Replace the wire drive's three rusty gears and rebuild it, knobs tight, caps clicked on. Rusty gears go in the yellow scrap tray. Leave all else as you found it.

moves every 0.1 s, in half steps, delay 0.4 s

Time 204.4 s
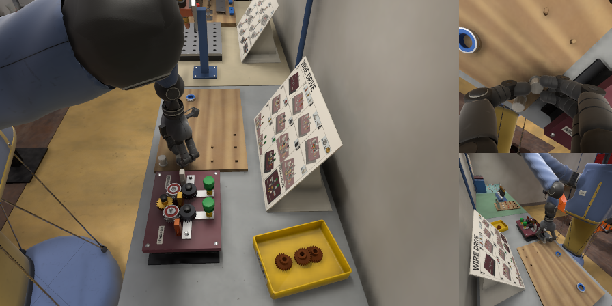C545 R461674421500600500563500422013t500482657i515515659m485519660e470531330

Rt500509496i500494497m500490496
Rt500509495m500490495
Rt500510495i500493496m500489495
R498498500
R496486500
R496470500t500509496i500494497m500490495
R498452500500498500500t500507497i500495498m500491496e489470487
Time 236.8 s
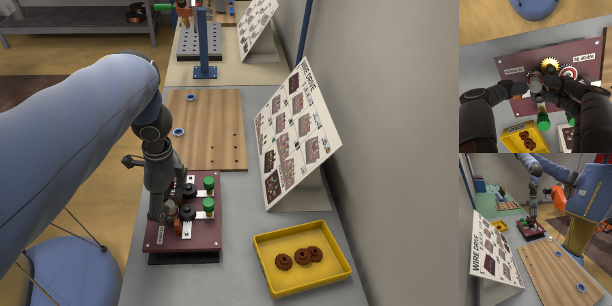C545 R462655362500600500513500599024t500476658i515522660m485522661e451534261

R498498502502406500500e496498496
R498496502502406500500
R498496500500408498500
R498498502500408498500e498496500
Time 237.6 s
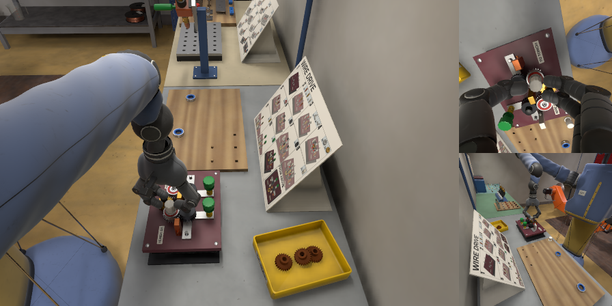C545 R463655362500600500404500527024t500476658i515522660m485522661e450532262

R496498502502408500500e496496498
R496496502502406500500
R496496502500408498500
R498498502500408498500e498496500
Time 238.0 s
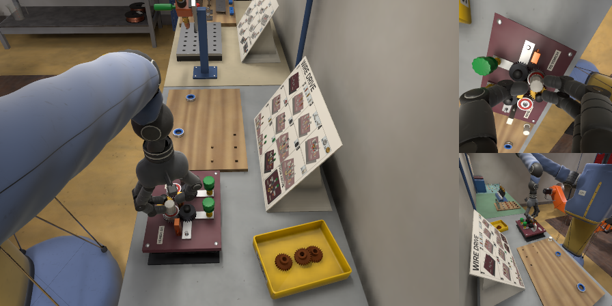C545 R463655362500600500410500457024t500476658i515522660m485522661e450530263

R498498502500406500500
R496496502500406500500e496496496
R496498500500408500500t500504501i500497500m500496500
R496498500500408500500t500505501i500495500m500494500e498498496
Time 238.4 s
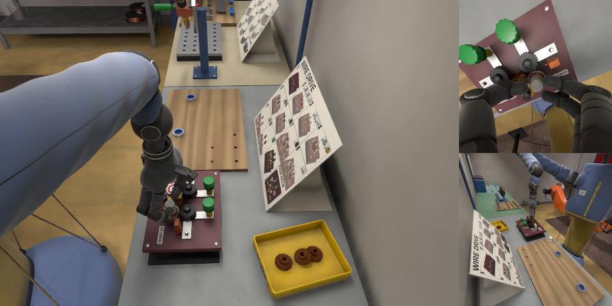C545 R462655362500600500460500408024t500476658i515522660m485522661e450529263

R496496500500408500500t500505500i500495500
R496496502500436500500t500504500i500495500m500495500e498496496
R498496502500474500500t500503500m500499499
Rt500501498i500497498m500496497
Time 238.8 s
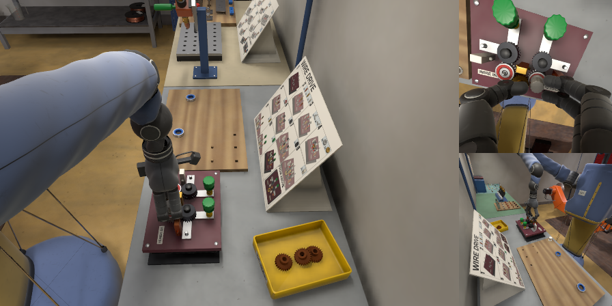C545 R462655362500600500531500405022t500477658i515522660m485521661e449527264

Rt500506495i500493496m500492495
R498498502500502500500t500510493i500490494m500488494
R498498504500530500500
R498496504500570500500t500512494i500489494m500487494e501512492
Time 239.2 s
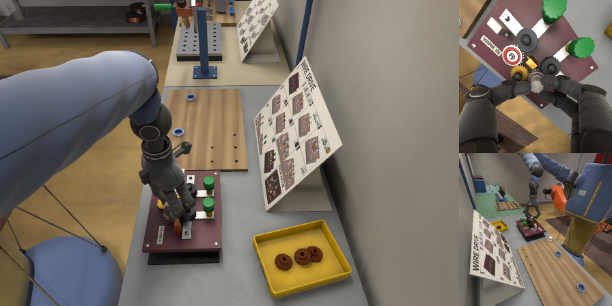C545 R462655362500600500571500429014t500481659i515517661m485517661e449525264

R498496504500592500500
R498498502500596498500t500511494e499510492
R498498502500596498500t500510494i500489494m500488494
R498498502500596500500t500509495i500490495e501512492
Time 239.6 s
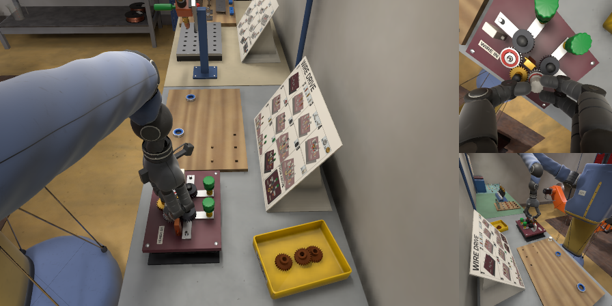C545 R462655362500600500558500419013t500482658i515517660m485517661e449526264

R498498502500596500500m500489495
R498498502500596500500e501512494
R498498502500596500500t500508496i500491495
R496498502500596500500e499510494
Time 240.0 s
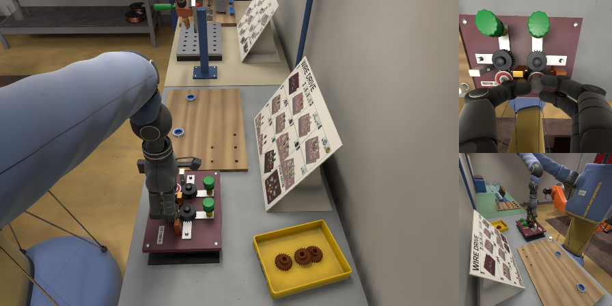C545 R463655362500600500490500401013t500482658i515517661m485517661e449527263

R496496502500596500500m500490495
R496496502498596500500
R496498502498596500500e504512496
R496498502500596500500
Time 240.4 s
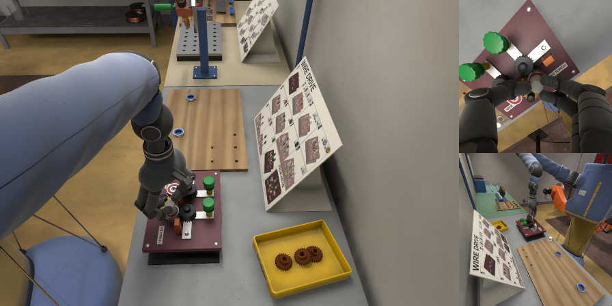C545 R463655362500600500426500433013t500482658i515517661m485517661e450529263

R496496502500596500500e499510492
R496496502500594500500
R496496504498596500500e502508496
R496496504498596500500
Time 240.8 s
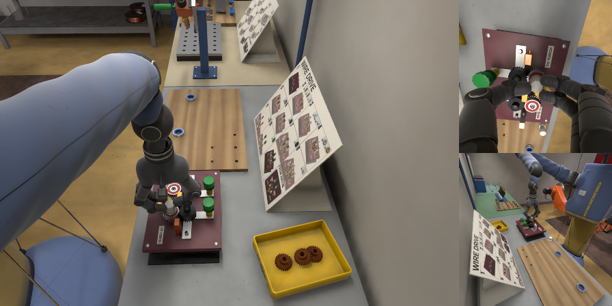C545 R463655362500600500400500500013t500482658i515517661m485517661e450531262

R496496504500596500500t500508496e499508494
R496496502500596500500
R496496502500596500500t500508496e502514496
R496496504500594500500
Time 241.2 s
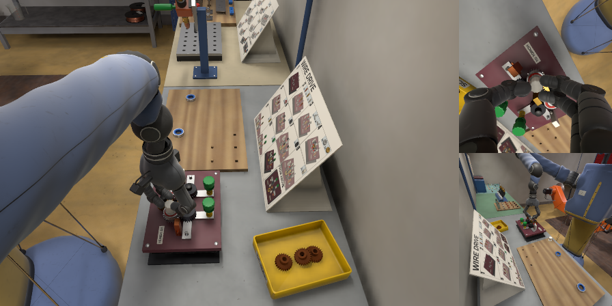C545 R463655361500600500425500566013t500481658i515516661m485516661e450532261

R496496504500596500500e499510494
R496498502500596500500
R496498502500596500500t500508496i500494496m500492496e499510492
R498498502500574500500
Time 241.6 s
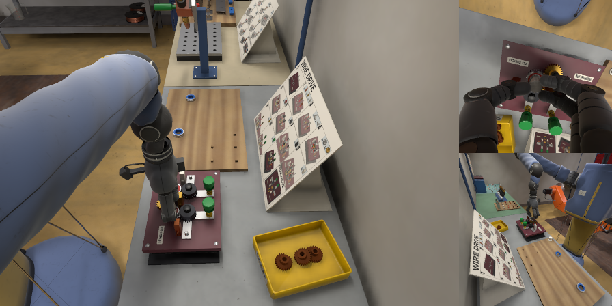C545 R462655362500600500488500599013t500481659i515516660m485516661e450534261

R500498502500536500500t500507497i500498498m500490495
hold
R500498500i500500499
Rm500490495
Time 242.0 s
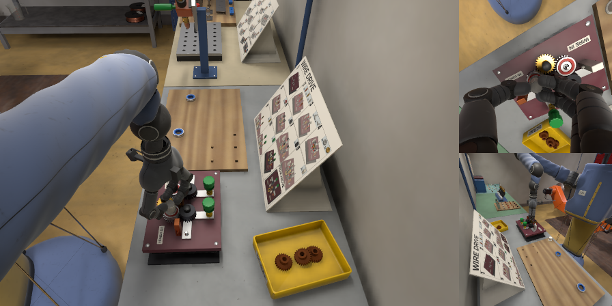C545 R462655362500600500555500583012t500481658i515512659m485518661e451535261

R500498500500516500500t500506497i500501499
R500498500500544500500i500501500e497506494
R500498500500548500500
R500498500500526500500
hold
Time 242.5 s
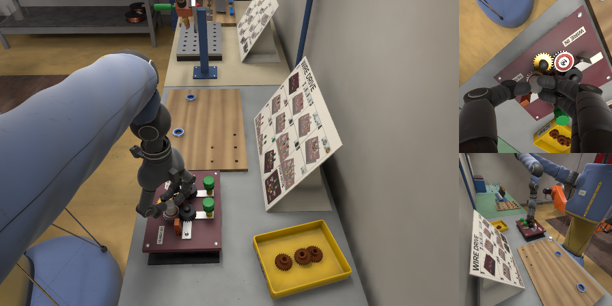C545 R462655362500600500562500578011t500481658i515511658m485518661e451535261

hold
Rt500505498m500492496
Rt500502499i500501500m500497498
Rt500499500m500501500
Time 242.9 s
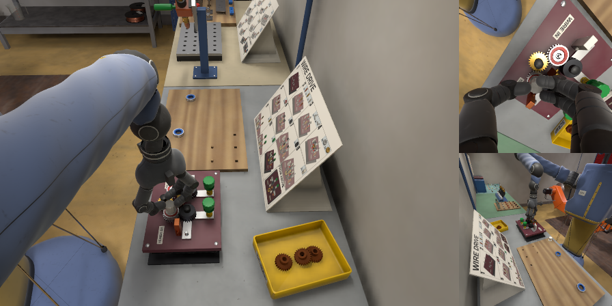C545 R462655362500600500580500559011t500481658i515510658m485518661e451536260

Rt500498500i500503500m500502500
Rt500496500i500504500m500504500
Rt500495500i500506500m500505500
Ri500512502
Ri500514503m500502499
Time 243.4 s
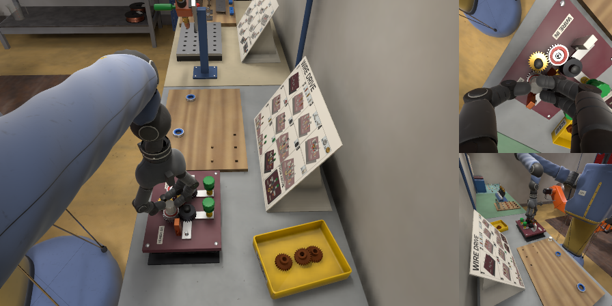C545 R462655362500600500581500559011t500481658i515510658m485519661e451536260

Ri500507502
Rm500500499
hold
hold
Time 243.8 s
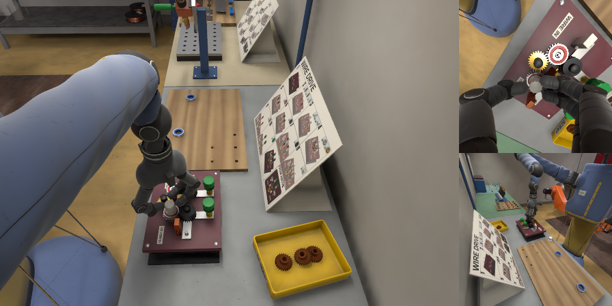C545 R462655362500600500581500559023t500476658i515519658m485523661e451536260

R498494502
R498480502
R496466504500496500500
R492456519500470500500e495474509
R488454538500440500500e503466528
R484464560500426500500e515468549
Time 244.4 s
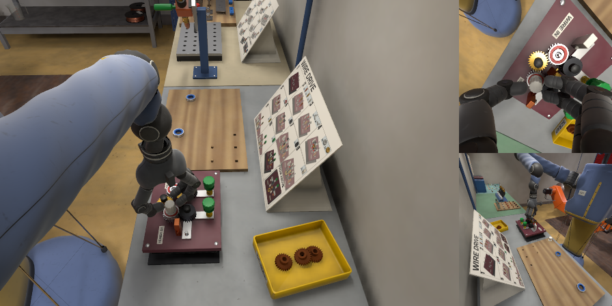C545 R462655362500600500581500559026t500475658i515524660m485523660e451536260

R480480571500422500500e525476562
R480492575500418500500e528478569
R480496575500418500500
R478498575500420500500
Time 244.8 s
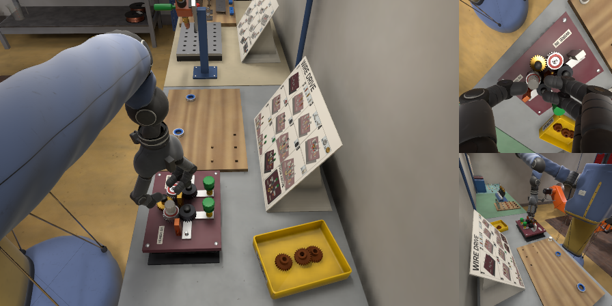C545 R461646366500600500565500576026t500475658i515524660m485523660e450530263

R478498575500420500500e524486572
R478498575502418502500e520486570
R478500577502418502500e518490570
R480506575502420500500e518494572
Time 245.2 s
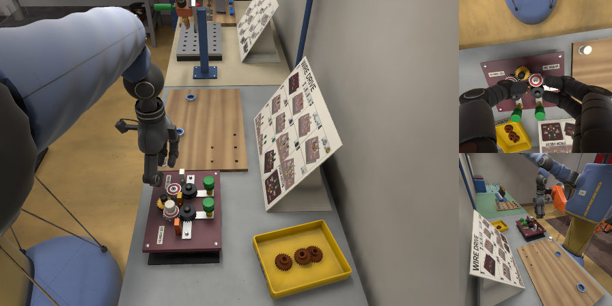C545 R457644382500600499509501600026t500475658i515524660m485523660e456523280

R480512573502420500500e518500574
R479522569502420500500e518506572
R481534564502420500500e518512572
R484544556502418500500e519522564
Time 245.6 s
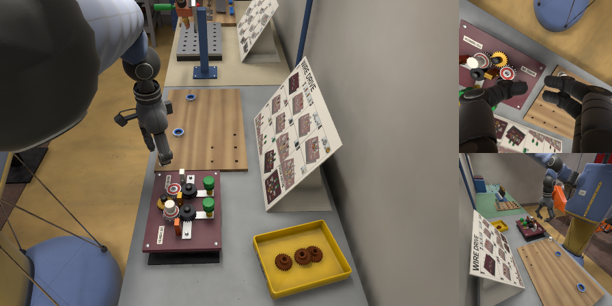C545 R452644398500600499448500586026t500475658i515524660m485523660e461519298

R487554544502420500500e518528556
R489560529502426500500
R494556517502434498500
R495538507502454498500
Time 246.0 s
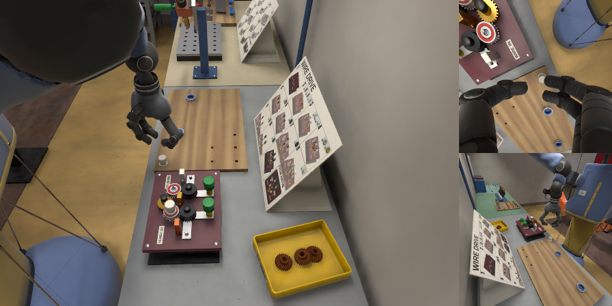C545 R448650413500600499408500539026t500475658i515524660m485523660e464519316

R498520502502476500500
R498506500500490500500
hold
hold
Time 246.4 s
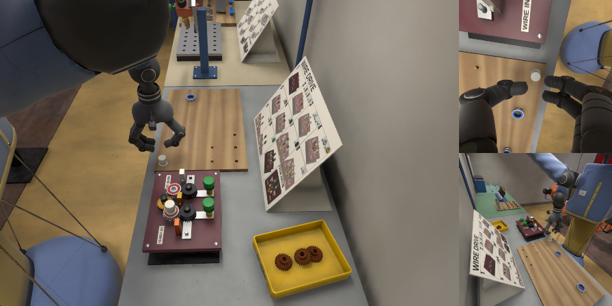C545 R446663420500600499401500483026t500475658i515524660m485523660e468525328

hold
hold
hold
hold
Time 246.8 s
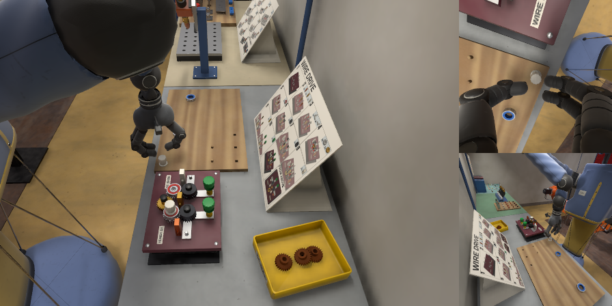C545 R447666420500600500404500472026t500475658i515524660m485523660e469527329

R498500500
hold
R498498502
hold
R498500502
R498510500
R498522498e506516501
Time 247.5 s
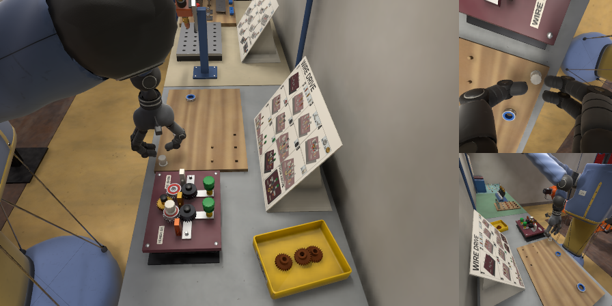C545 R447666420500600500404500472026t500475658i515524660m485523660e469527329

R498532498e510522501
R498534500e512526501
R498524500e508520501
R498510500t500504501i500496501m500496500
Rt500505501m500495500
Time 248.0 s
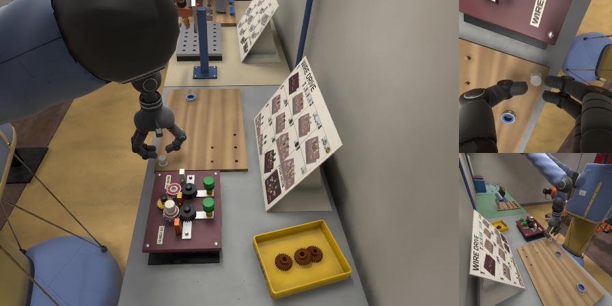C545 R447669420500600500404500472026t500475658i515524660m485523660e470529329

R498498502t500505500i500495500m500495500
Rt500504500i500494500m500495500
Rm500495500
Rt500498500i500500499m500499500
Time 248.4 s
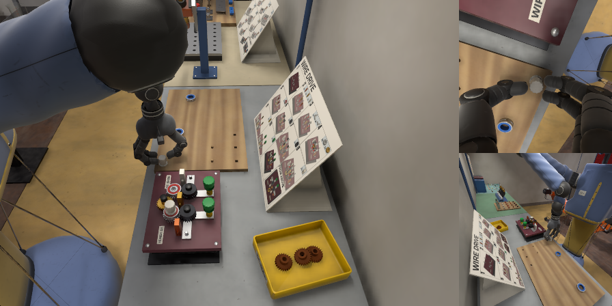C545 R447674420500600500404500472024t500476658i515523660m485523660e471532331

Rt500502497i500497498m500497498
Rt500507495i500494496m500494496
Rt500510494i500492496m500493495
R496498500t500509496m500493496
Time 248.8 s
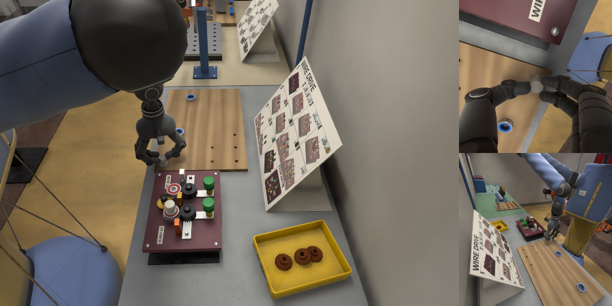C545 R447674420500600500404500472014t500481659i515517661m485517661e471532331

Rt500510496i500491496m500491496
R498500500
hold
hold
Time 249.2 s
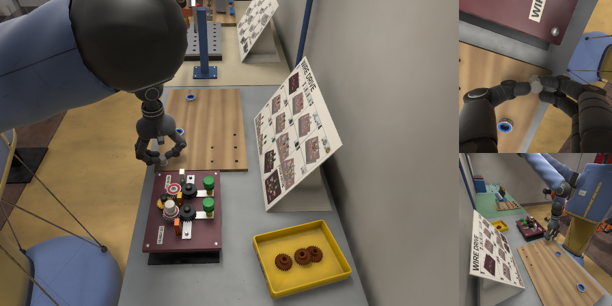C545 R447674420500600500404500472013t500481657i515517660m485517660e471532331

R498486502
R498470502
R496454500500496500500
R496446500500488500500
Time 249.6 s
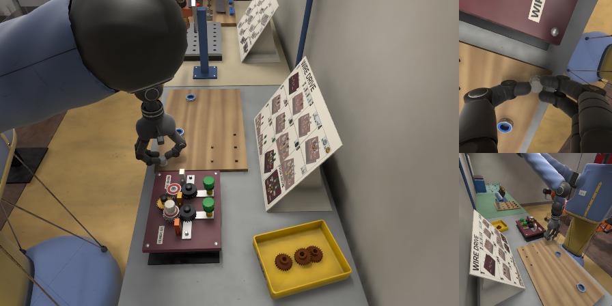C545 R447674420500600500404500472013t500481658i515517660m485517660e471532331

R498440500500460500500e480454484
R500438498500434500500e476446483
R501436492500422500500e475448475
R502438484500420500500e474452467
